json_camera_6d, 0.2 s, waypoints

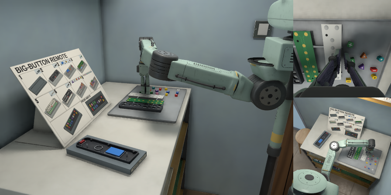R -2 -37 1244, 0 94 33, 26 -32 91, 10. Camera 419, 0 -94 -34
{"arm": {"position": [-0.002, -0.037, 1.244], "rotation": [-0.966, -0.083, 0.243, 0.257, -0.319, 0.912], "gripper": 0.010}}

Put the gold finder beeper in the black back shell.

{"arm": {"position": [-0.002, -0.043, 1.242], "rotation": [-0.966, -0.083, 0.246, 0.259, -0.321, 0.911], "gripper": 0.011}}
